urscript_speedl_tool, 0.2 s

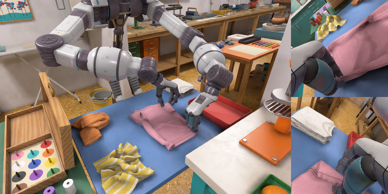R 90 519 805, 0 100 0, 89 0 46, 32, tips 21 32 153, 30 84 155, 6 84 155. L 204 556 641, 4 100 -5, 81 0 58, 0, tips 22 -53 151, 25 -72 155, 6 -65 153. Base. Camera 585, -2 51 86, 100 5 0

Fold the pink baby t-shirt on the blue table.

speedl(in_tool([0.029, 0.020, 0.005, 0.05, 0.04, 0.13]), a=5) # right
rq_move(185) # right
set_thumb([0.000, 0.000, 0.000]) # right
set_index([0.000, 0.000, 0.000]) # right
set_middle([0.000, 0.000, 0.000]) # right
speedl(in_tool([0.000, 0.000, 0.000, 0.00, 0.00, 0.00]), a=5) # left
rq_move(255) # left
set_thumb([0.000, 0.000, 0.000]) # left
set_index([0.000, 0.000, 0.000]) # left
set_middle([0.000, 0.000, 0.000]) # left
set_base([0.000, 0.000, 0.00])
